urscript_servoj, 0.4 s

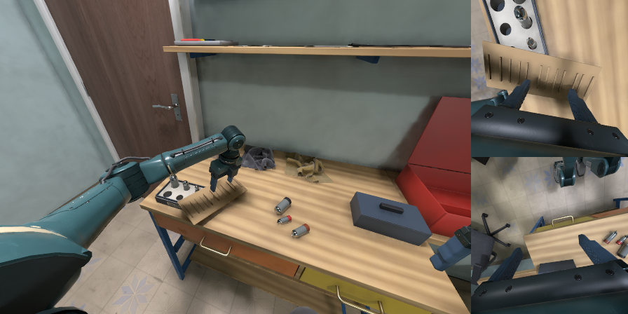R joints 98 75 -86 122 98 -99 48, 362 -316 997, 0 0 -100, 0 100 0, 110. L joints 65 32 -63 81 57 -107 -76, 534 240 868, 0 23 -97, 90 -43 -10, 74. Torso joints 365. Base. Head 20 34. Camera 112 30 1311, 77 28 -57, 34 -94 0
servoj([1.7098, 1.3042, -1.4932, 2.1312, 1.7150, -1.7307, 0.8389]) # right
rq_move(0) # right
servoj([1.1367, 0.5609, -1.1031, 1.4116, 0.9938, -1.8740, -1.3335]) # left
rq_move(83) # left
set_torso([0.365])
set_base([0.000, 0.000, 0.0000])
set_head([0.3514, 0.6005])

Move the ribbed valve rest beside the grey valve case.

servoj([1.7079, 1.3052, -1.4943, 2.1314, 1.7134, -1.7281, 0.8382]) # right
servoj([1.1364, 0.5491, -1.1047, 1.3853, 0.9958, -1.8713, -1.3354]) # left
